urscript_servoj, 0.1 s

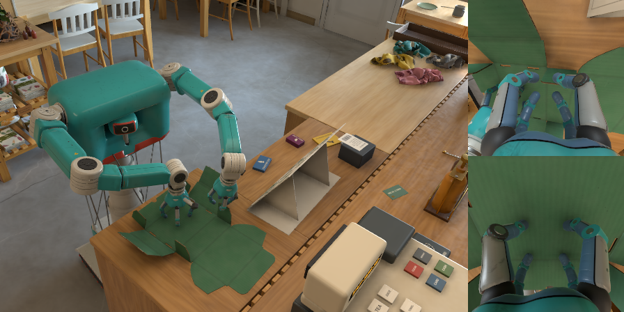R joints 89 25 -85 83 -90 78 21, 462 -26 815, -1 -1 -100, -59 -81 1, 72, tips 0 -43 123, 42 0 123, 0 42 123, -42 0 123. L joints 102 19 -105 39 -51 86 88, 566 95 887, -20 -3 -98, 57 81 -14, 33, tips 0 23 123, 23 0 123, 0 -23 123, -24 0 123. Torso joints 374. Base. Camera 1348 -644 1973, -55 55 -63, 68 73 5
servoj([1.5493, 0.4279, -1.4818, 1.4405, -1.5728, 1.3579, 0.3714]) # right
rq_move(109) # right
set_thumb([0.000, -0.043, 0.123]) # right
set_index([0.042, 0.000, 0.123]) # right
set_middle([0.000, 0.042, 0.123]) # right
set_ring([-0.042, 0.000, 0.123]) # right
servoj([1.7716, 0.3355, -1.8391, 0.6859, -0.8842, 1.5029, 1.5355]) # left
rq_move(188) # left
set_thumb([0.000, 0.023, 0.123]) # left
set_index([0.023, 0.000, 0.123]) # left
set_middle([0.000, -0.023, 0.123]) # left
set_ring([-0.024, 0.000, 0.123]) # left
set_torso([0.374])
set_base([0.000, 0.000, 0.0000])

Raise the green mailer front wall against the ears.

servoj([1.5327, 0.4178, -1.4960, 1.4312, -1.5890, 1.3398, 0.3707]) # right
rq_move(108) # right
set_index([0.044, 0.000, 0.124]) # right
set_middle([0.000, 0.043, 0.124]) # right
set_ring([-0.043, 0.000, 0.124]) # right
servoj([1.7461, 0.3172, -1.8429, 0.6572, -0.8916, 1.4921, 1.5206]) # left
rq_move(204) # left
set_thumb([0.000, 0.019, 0.123]) # left
set_index([0.018, 0.000, 0.123]) # left
set_middle([0.000, -0.018, 0.123]) # left
set_ring([-0.019, 0.000, 0.123]) # left
